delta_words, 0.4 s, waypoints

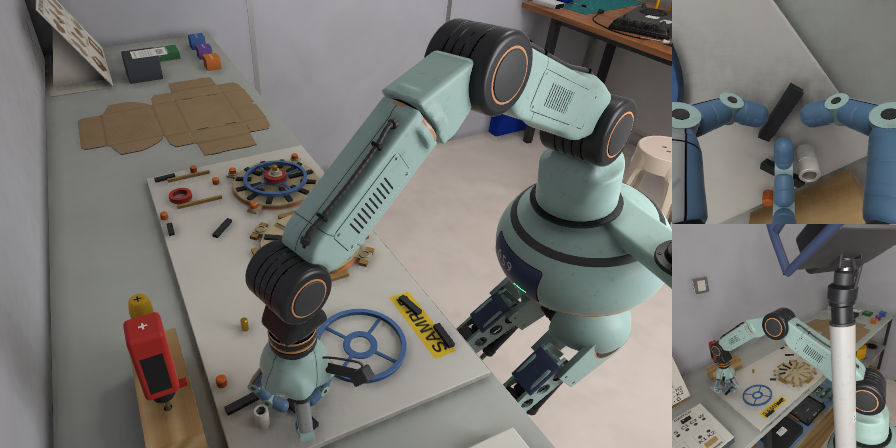R -55 656 431, 0 100 -1, -72 0 -70, 30, tips 0 -23 132, 20 12 132, -20 11 133. Base. Camera 678, 0 60 80, 100 0 0

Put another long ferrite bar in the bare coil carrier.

R down 11 cw 1 open 1t500501500i499499500m501500500 B500500500
